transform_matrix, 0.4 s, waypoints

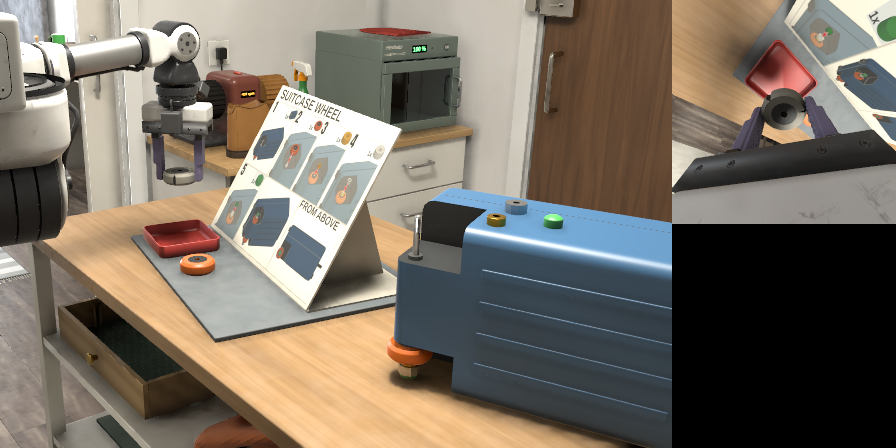R 658 433 144, 0 -1 -100, 72 -69 0, 56. Camera 17 -795 519, 59 74 -32, 78 -62 2
matrix: 0.694 0.720 -0.002 0.658 0.720 -0.694 -0.006 0.433 -0.006 0.003 -1.000 0.144; gripper: 0.056

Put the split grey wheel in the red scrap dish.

matrix: 0.694 0.720 -0.001 0.658 0.720 -0.694 0.003 0.440 0.001 -0.003 -1.000 0.140; gripper: 0.047
